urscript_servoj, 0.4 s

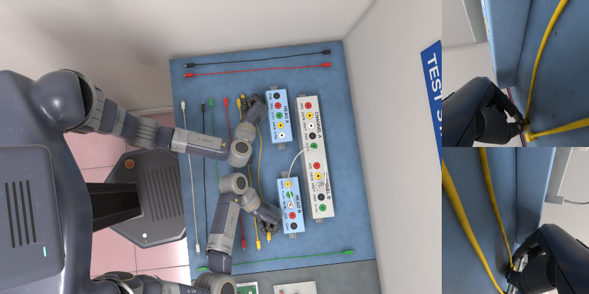R joints 20 43 -98 72 -7 -107 55, 466 -213 831, -16 -81 -57, 98 -19 0, 0, tips 15 37 124, 16 60 125, 6 45 63, -10 43 56, -22 42 51. L joints -23 18 -3 67 -62 -83 24, 501 233 839, -17 80 -57, -98 -21 0, 0, tips 12 -39 125, 16 -54 126, 6 -43 74, -10 -40 66, -21 -39 59. Torso joints 644. Base. Camera 349 -27 2012, 2 11 -99, 97 -23 0
servoj([0.3420, 0.7451, -1.7130, 1.2509, -0.1268, -1.8720, 0.9684]) # right
rq_move(255) # right
set_thumb([0.015, 0.037, 0.124]) # right
set_index([0.016, 0.060, 0.125]) # right
set_middle([0.006, 0.045, 0.063]) # right
set_ring([-0.010, 0.043, 0.056]) # right
set_little([-0.022, 0.042, 0.051]) # right
servoj([-0.3973, 0.3224, -0.0480, 1.1721, -1.0836, -1.4535, 0.4241]) # left
rq_move(255) # left
set_thumb([0.012, -0.039, 0.125]) # left
set_index([0.016, -0.054, 0.126]) # left
set_middle([0.006, -0.043, 0.074]) # left
set_ring([-0.010, -0.040, 0.066]) # left
set_little([-0.021, -0.039, 0.059]) # left
set_torso([0.644])
set_base([0.000, 0.000, 0.0000])

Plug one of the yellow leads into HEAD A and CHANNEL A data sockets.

servoj([0.3422, 0.7448, -1.7134, 1.2500, -0.1259, -1.8702, 0.9687]) # right
rq_move(254) # right
set_thumb([0.016, 0.047, 0.120]) # right
set_index([0.017, 0.050, 0.122]) # right
set_little([-0.021, 0.042, 0.051]) # right
servoj([-0.3972, 0.3233, -0.0476, 1.1707, -1.0829, -1.4545, 0.4249]) # left
set_thumb([0.015, -0.048, 0.121]) # left
set_index([0.017, -0.043, 0.123]) # left
set_middle([0.006, -0.043, 0.071]) # left
set_ring([-0.010, -0.040, 0.063]) # left
set_little([-0.020, -0.039, 0.057]) # left
set_base([0.000, 0.000, -0.0001])
